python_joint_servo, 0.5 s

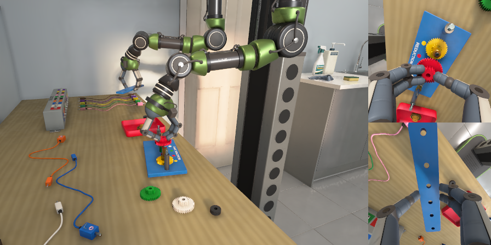R joints 20 -11 105 -15 -58 -156, 424 -368 145, -2 1 -100, -77 64 2, 33, tips 0 -26 145, 12 25 146, -12 25 146. L joints -12 -10 93 -13 -49 -155, 434 157 72, -8 -3 -100, 99 12 -8, 13, tips 0 15 129, 12 -16 130, -12 -15 130. Torso joints 835. Base. Camera 649 807 374, -38 -86 -33, -92 40 2
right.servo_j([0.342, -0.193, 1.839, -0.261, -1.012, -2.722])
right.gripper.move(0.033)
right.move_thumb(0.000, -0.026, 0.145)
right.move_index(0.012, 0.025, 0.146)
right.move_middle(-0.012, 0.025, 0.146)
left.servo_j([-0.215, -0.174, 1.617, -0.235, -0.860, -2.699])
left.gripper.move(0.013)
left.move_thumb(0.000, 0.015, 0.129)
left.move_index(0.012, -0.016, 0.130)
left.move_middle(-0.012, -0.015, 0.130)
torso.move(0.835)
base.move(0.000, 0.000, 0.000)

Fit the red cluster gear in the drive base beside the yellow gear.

right.servo_j([0.342, -0.193, 1.841, -0.261, -1.013, -2.722])
right.gripper.move(0.018)
right.move_thumb(0.000, -0.006, 0.138)
right.move_index(0.012, 0.008, 0.141)
right.move_middle(-0.012, 0.007, 0.140)
left.servo_j([-0.216, -0.142, 1.469, -0.264, -0.747, -2.658])
left.gripper.move(0.000)
left.move_thumb(0.000, 0.012, 0.127)
left.move_index(0.012, -0.014, 0.129)
left.move_middle(-0.012, -0.011, 0.129)
